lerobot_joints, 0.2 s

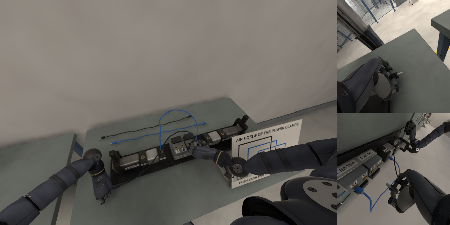R joints 51 77 -111 125 -80 -38 45, 424 -241 190, 98 -6 -20, 3 99 -15, 2, tips 18 34 106, 19 58 108, 7 45 62, -10 43 56, -22 42 51. L joints 34 38 -64 82 -105 100 54, 354 253 13, -2 11 -99, 97 23 1, 2, tips 17 -34 106, 18 -57 108, 7 -45 63, -10 -42 57, -22 -42 51. Torso joints 880. Base. Camera 129 -22 744, 68 -19 -71, -27 -96 0
{"right_j1.pos": 50.6, "right_j2.pos": 76.9, "right_j3.pos": -111.5, "right_j4.pos": 124.8, "right_j5.pos": -79.5, "right_j6.pos": -38.5, "right_j7.pos": 44.6, "right_grip.pos": 3, "right_thumb_x.pos": 17.8, "right_thumb_y.pos": 33.9, "right_thumb_z.pos": 106.0, "right_index_x.pos": 18.8, "right_index_y.pos": 57.7, "right_index_z.pos": 107.9, "right_middle_x.pos": 6.7, "right_middle_y.pos": 45.1, "right_middle_z.pos": 62.4, "right_ring_x.pos": -10.5, "right_ring_y.pos": 42.7, "right_ring_z.pos": 55.9, "right_little_x.pos": -21.8, "right_little_y.pos": 41.9, "right_little_z.pos": 50.6, "left_j1.pos": 33.9, "left_j2.pos": 38.3, "left_j3.pos": -63.6, "left_j4.pos": 82.0, "left_j5.pos": -104.7, "left_j6.pos": 99.8, "left_j7.pos": 53.6, "left_grip.pos": 2, "left_thumb_x.pos": 17.2, "left_thumb_y.pos": -34.1, "left_thumb_z.pos": 105.8, "left_index_x.pos": 18.4, "left_index_y.pos": -57.2, "left_index_z.pos": 107.8, "left_middle_x.pos": 6.6, "left_middle_y.pos": -44.6, "left_middle_z.pos": 63.5, "left_ring_x.pos": -9.7, "left_ring_y.pos": -41.7, "left_ring_z.pos": 56.8, "left_little_x.pos": -21.9, "left_little_y.pos": -41.5, "left_little_z.pos": 51.4, "t1.pos": 880.3, "forward.pos": 0.0, "left.pos": 0.0, "turn_left.pos": 0.0}

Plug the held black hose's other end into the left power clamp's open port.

{"right_j1.pos": 50.9, "right_j2.pos": 77.6, "right_j3.pos": -111.2, "right_j4.pos": 125.3, "right_j5.pos": -79.6, "right_j6.pos": -37.8, "right_j7.pos": 45.5, "right_grip.pos": 0, "right_thumb_x.pos": 19.6, "right_thumb_y.pos": 48.6, "right_thumb_z.pos": 98.8, "right_index_x.pos": 21.8, "right_index_y.pos": 41.8, "right_index_z.pos": 96.9, "right_middle_x.pos": 6.7, "right_middle_y.pos": 44.8, "right_middle_z.pos": 63.1, "right_ring_x.pos": -10.7, "right_ring_y.pos": 43.0, "right_ring_z.pos": 55.8, "right_little_x.pos": -21.0, "right_little_y.pos": 41.1, "right_little_z.pos": 51.2, "left_j1.pos": 32.4, "left_j2.pos": 44.8, "left_j3.pos": -59.2, "left_j4.pos": 90.7, "left_j5.pos": -99.9, "left_j6.pos": 97.9, "left_j7.pos": 53.1, "left_grip.pos": 0, "left_thumb_x.pos": 20.1, "left_thumb_y.pos": -50.0, "left_thumb_z.pos": 97.4, "left_index_x.pos": 22.3, "left_index_y.pos": -41.1, "left_index_z.pos": 98.2, "left_middle_x.pos": 6.6, "left_middle_y.pos": -44.3, "left_middle_z.pos": 63.5, "left_ring_x.pos": -9.8, "left_ring_y.pos": -41.6, "left_ring_z.pos": 56.8, "left_little_x.pos": -21.7, "left_little_y.pos": -41.6, "left_little_z.pos": 51.0, "t1.pos": 880.4, "forward.pos": 0.0, "left.pos": 0.0, "turn_left.pos": 0.0}
